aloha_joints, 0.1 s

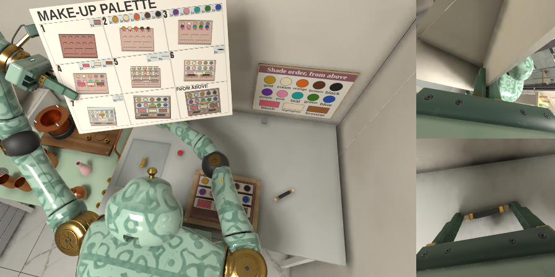R joints 105 -20 -93 40 -138 83 -146, 686 141 16, 51 7 -86, 13 -99 0, 100. L joints 139 45 -52 65 -96 150 -48, 409 247 492, -9 -81 -59, -82 -27 50, 3. Torso joints 208. Base. Camera 82 -189 935, 50 15 -86, 20 -98 -5
[2.428, 0.794, -0.908, 1.140, -1.680, 2.621, -0.840, 0.03, 1.831, -0.347, -1.615, 0.700, -2.411, 1.448, -2.555, 0.91, 0.208, 0.000, 0.000, 0.000]

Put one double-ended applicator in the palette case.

[2.419, 0.796, -0.891, 1.143, -1.670, 2.604, -0.827, 0.00, 1.842, -0.340, -1.614, 0.717, -2.406, 1.463, -2.554, 0.91, 0.208, 0.000, 0.000, 0.000]
